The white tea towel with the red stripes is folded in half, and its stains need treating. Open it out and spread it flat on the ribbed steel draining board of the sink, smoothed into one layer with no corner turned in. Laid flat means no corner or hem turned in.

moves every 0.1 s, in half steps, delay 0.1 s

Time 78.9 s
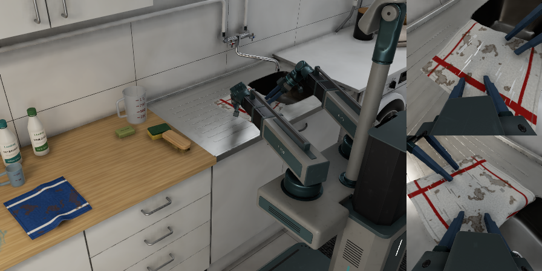C533 R581765732433574501502500600048e629718707 L549765715513574566598500481044e549718650

hold
hold
L500500500
hold
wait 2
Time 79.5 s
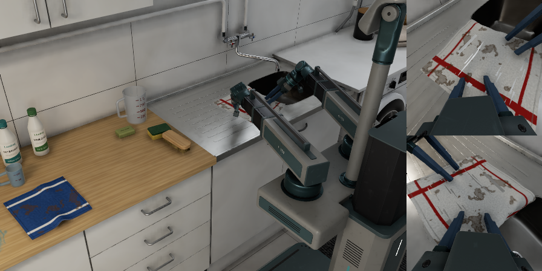C533 R581764732432574501502500600048e629718707 L549765715513574566598500481044e549718650

hold
R500490500500500503500 L501500499497500500500
R501482501500500508500
R504474501499500516500
R504468501501500520500
R501470501500500517500
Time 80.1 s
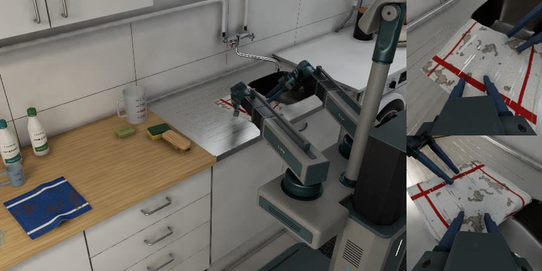C533 R582761733428569501502500600048e632718707 L549765715513574566598500481044e549718650

R503478500502500513500
R501486499502500507500
hold
hold
